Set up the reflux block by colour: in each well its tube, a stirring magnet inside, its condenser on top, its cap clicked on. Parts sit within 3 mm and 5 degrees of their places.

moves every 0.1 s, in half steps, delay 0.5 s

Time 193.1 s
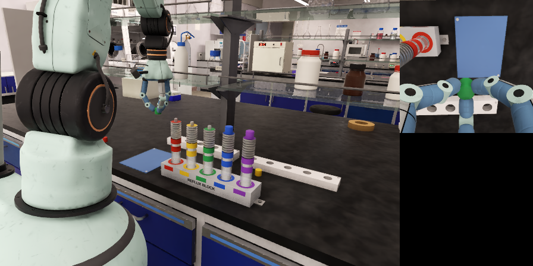C518 R469548461499600501457499590014t500484645i513507645m488507645e455435391

R581492431
R576500434
R556512451
R533522472
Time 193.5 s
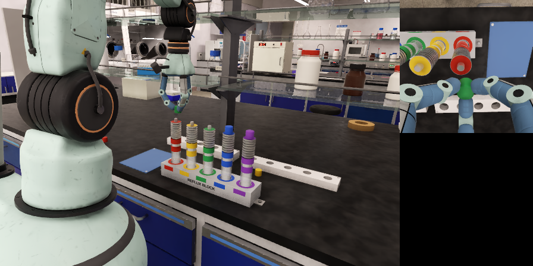C518 R486543445499600500457499590014t500484645i512507645m487507645e453433379

R515518489
hold
hold
Rm518489488
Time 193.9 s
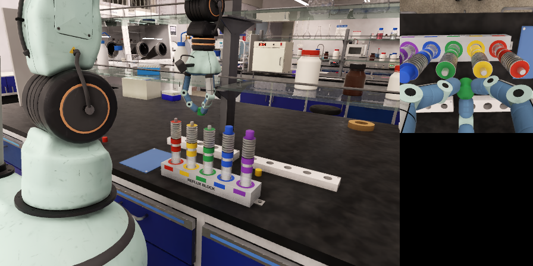C518 R503541430499600501457499590014t500484645i513507645m488507645e451432376

hold
R502506501
R502512501
R500514500
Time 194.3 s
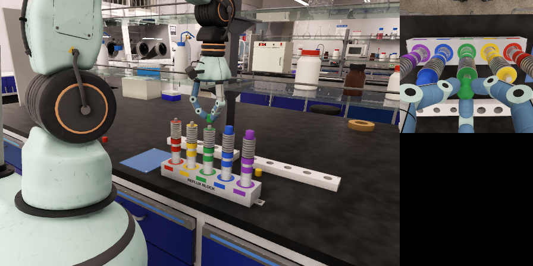C518 R507544426500600500457500590014t500484645i513507645m488507645e453432378

R500514500
R500512500
R500510500
hold
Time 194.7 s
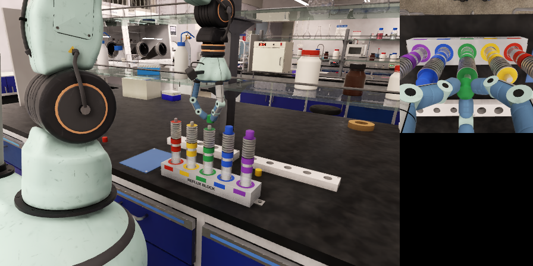C518 R507545426500600500457500590014t500484645i513507645m488507645e453432378

hold
R500500500
R500494500
hold
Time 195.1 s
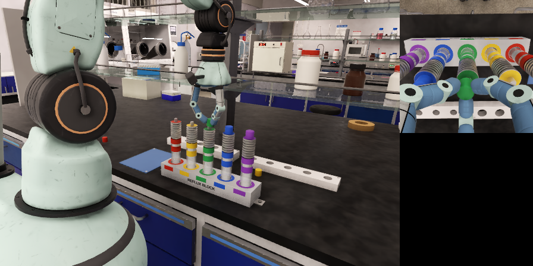C518 R508547426500600500457500590014t500484645i512507645m487507645e454433380

R497498501
R497502501t500517491i483488489m518488489
R500504500
R500506500
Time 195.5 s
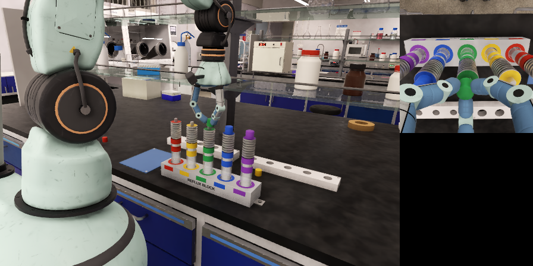C518 R508547426500600500457500590014t500484646i512507645m487506645e454433380

R500508500
R500506500i484489489m517489488
Rm517489489
Rt500516492i484489490
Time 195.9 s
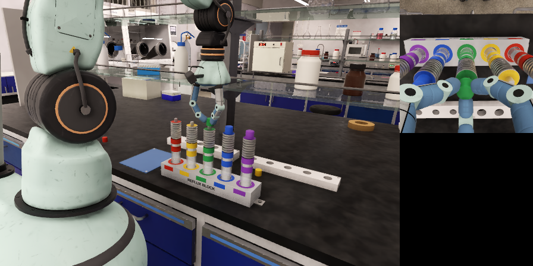C518 R507547426500600500457500590014t500484646i513507645m487506645e454433379

Rm516489489
R500502500
R500508500
R500514500
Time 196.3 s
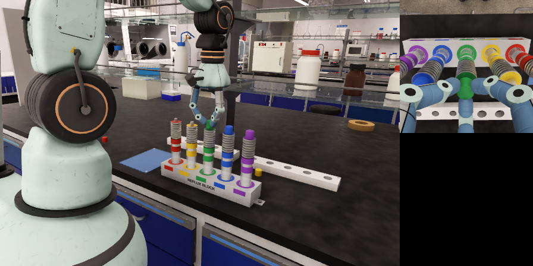C518 R507548426500600500457500590014t500484646i513507645m487506645e455433380

R502516501
R500518500
R500518500
Rt500515492i481490488m519490488
R502508501
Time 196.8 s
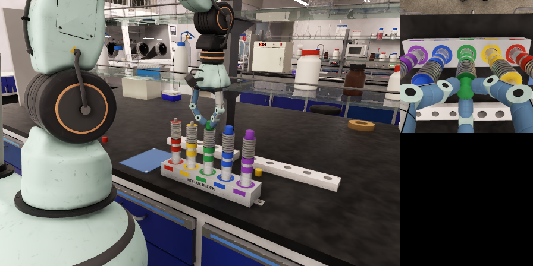C518 R507549426500600500457500590014t500484646i513507645m487506645e455433380

R500498500t500516491i480489487m520489487
R500496500t500517491i479488486m521488486
hold
hold
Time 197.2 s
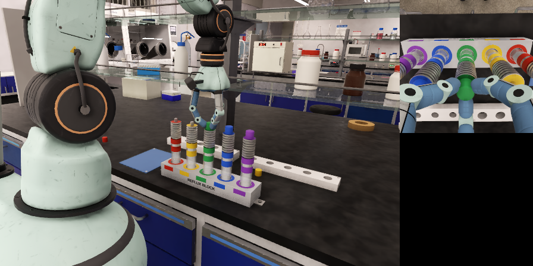C518 R507550426500600500457500590014t500484645i513507645m488506645e456433381

Rt500514493i483490490m517490489
Rt500505498i493496497m507496497
Rt500499500i501500500m499500500
Rt500497500i502501500m498501500
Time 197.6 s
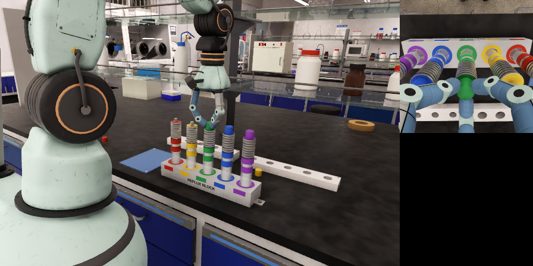C518 R507549426500600500457500590014t500484645i512507645m488507645e455433381

Rt500496500i503502500m496502500
hold
hold
hold
Ri501501500m499501500
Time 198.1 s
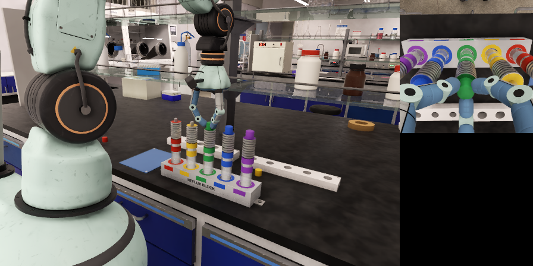C518 R507549426500600500457500590016t500483646i513508645m487507645e455433380

Rt500499500i502501500m498502500
Rt500498501i503502501m497502501
Ri503502501
Rt500498501i503501501m498501501
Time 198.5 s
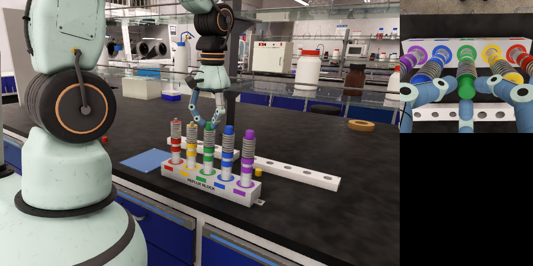C518 R507549426500600500457500590024t500479646i516510645m483509645e455433380

R500498500t500497500i504502500m497502500
R500486500t500497500m497502500
R502472501i502501500
R513470505500510500500
R530478512500522500500
R551500523500530500500
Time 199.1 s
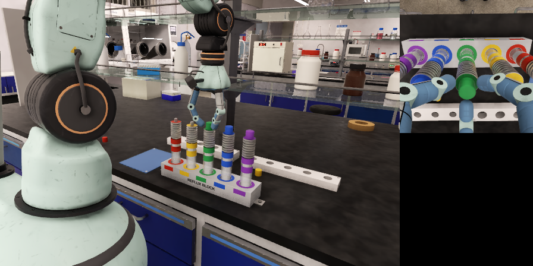C518 R507549426500600500457500590030t500477647i520512646m480511646e455433380

R565522531500532500500
R573538533500534500500
R571548533500536500500
R567552531501536498500
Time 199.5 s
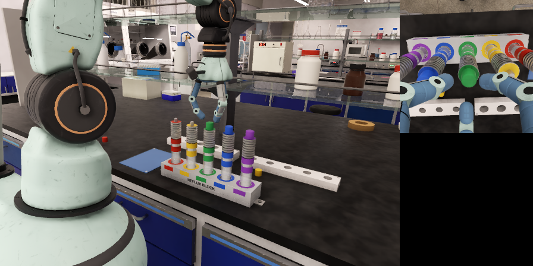C518 R509544427500600500462500593036t500474647i522513646m478513646e454433379

R566556529501538498500
R562562527500538500500
R556568527501538498500
R551574523501538498500
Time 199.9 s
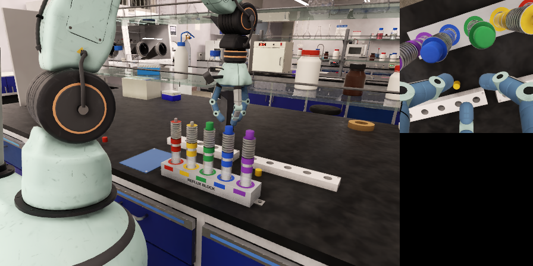C518 R524549433499600500486500599036t500474647i522513646m478513646e465436388

R542576519501536498500
R531580515501536498500
R520576508501532498500
R511560504501530498500
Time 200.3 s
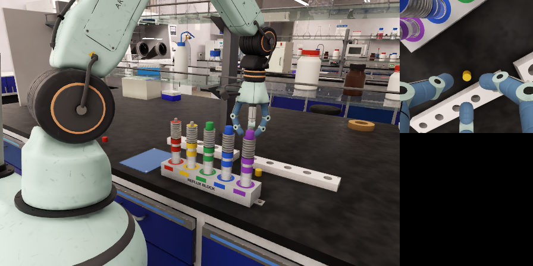C518 R538563440499600499516501599036t500474647i522513646m478513646e480445398

R504540501501528498500
R500520500501518498500
hold
hold
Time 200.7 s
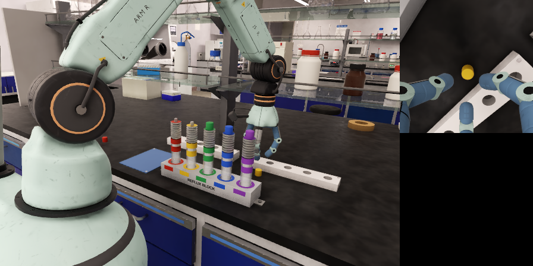C518 R546580443499600499542501591036t500474647i522513646m478513646e493456407

hold
R500504500
R498508499
R498512499
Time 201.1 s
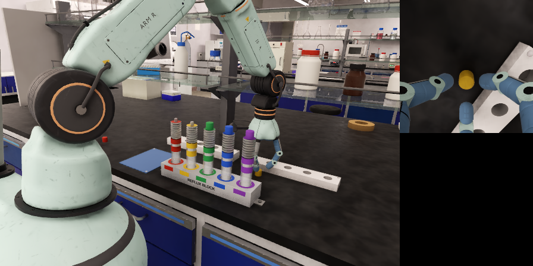C518 R547588444500600500557500582036t500474647i522513646m478513646e497461410

R500514500t500505500i496498500m504498500
R500514500
R500512500t500505500m504498500
R500508500t500501500i499499500m501499500
R500502500502500501500t500505498i495497498m505497498
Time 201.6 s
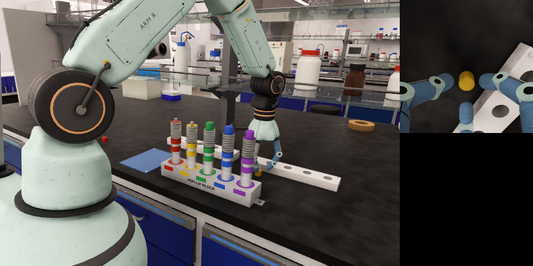C518 R547588444501600500557500582036t500474647i522513646m478513646e498461410

Rt500501500i498499500m502499500
Rt500504498i496498498m504497498
Rt500503501i498499501m502499501
Rm502498501
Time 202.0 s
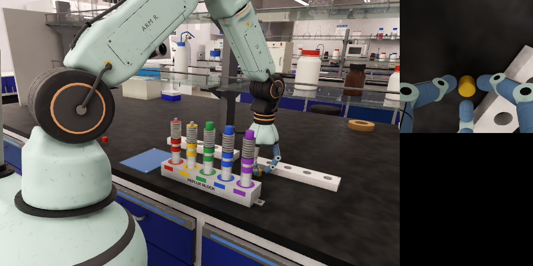C518 R547591444500600500557500582028t500479647i519511646m481511646e499463411

hold
Rt500501499i498499499m502499499
Rt500509495i488493493m511494493
Rt500515492i481489488m519489488
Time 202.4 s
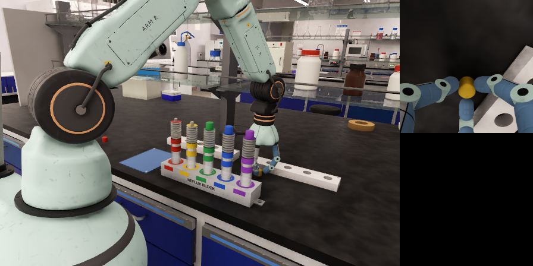C518 R547592444500600500557500582022t500481646i516509646m484510646e499463411

Rm517490489
Rt500514493m517491490
hold
hold
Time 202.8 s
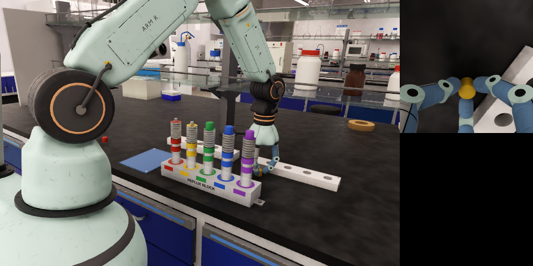C518 R547591444500600500557500582018t500484647i515509646m485508647e499463411

R500482500t500513493
R498458499
R493430497
R483408495
R468400494
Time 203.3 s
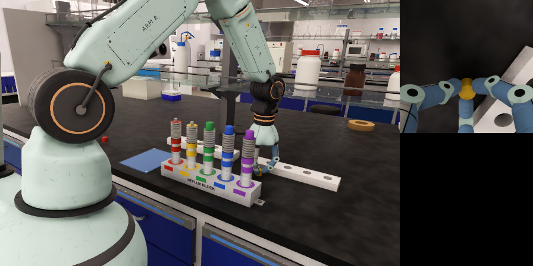C518 R547592444500600500557500582014t500486645i514508645m487507645e499463411

R454404492
R440414489
R428422486
R418434484
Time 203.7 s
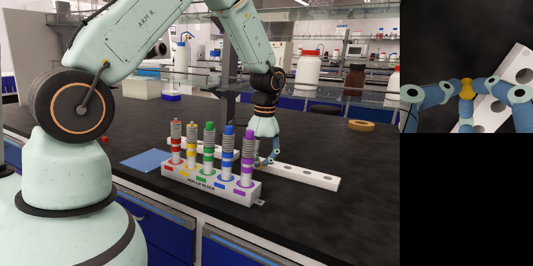C518 R546583443500600501557499582014t500486645i514508645m487507645e495458408

R408444482
R403454483
R402460482
R402466482499498504500i483489490m516492491
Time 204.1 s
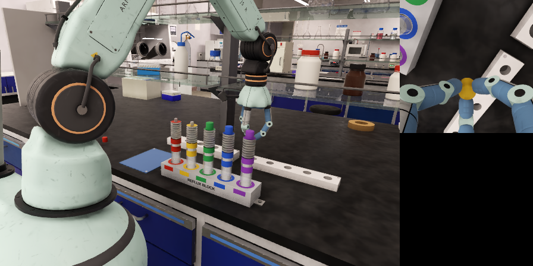C518 R537561442501600501557499582014t500486645i514508645m487507645e481445399

R405474484
R428490486499500502500
R456506491
R482508497
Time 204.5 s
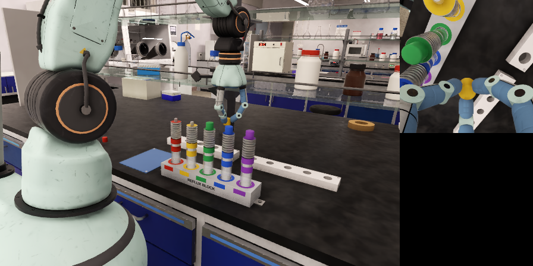C518 R517548438501600501557499582014t500486645i513508645m487507645e464436388

R496504500
hold
hold
R501506498
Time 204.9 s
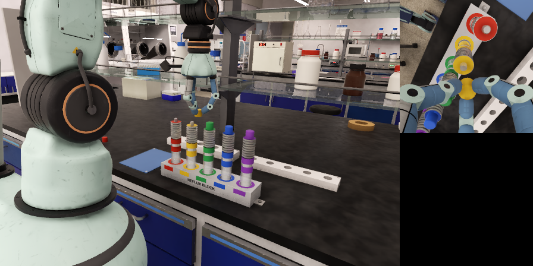C518 R498543435501600500556499583014t500486645i514508645m487508645e452432377

R501512496
R501514498
R498512499
R498512499
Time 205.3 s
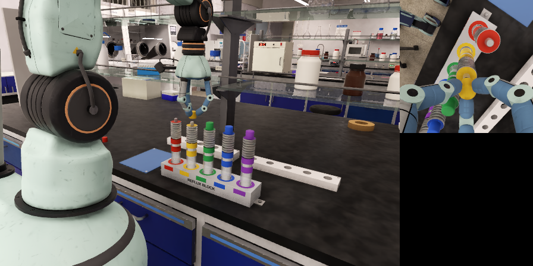C518 R495544434500600500556500583014t500486645i514508645m487508645e451432376

R500510500
hold
hold
Rm515492492
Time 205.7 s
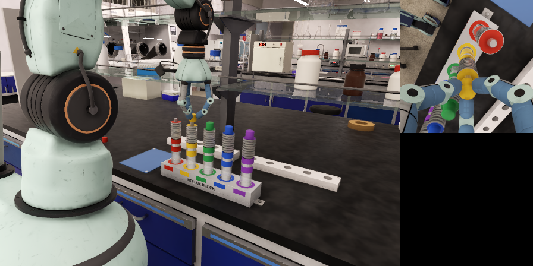C518 R495546434500600500556500583014t500486645i514508645m487508645e452432377

hold
R500502500
R500508500t500512494
R500514500
R500516500i483490490
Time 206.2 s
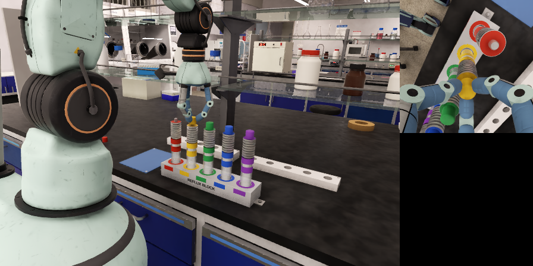C518 R495548434500600500556500583014t500486645i514508645m487508645e453432378

R500518500m514492492
R500518500
Rm516491491
R500508500t500513493i483490490m517491490
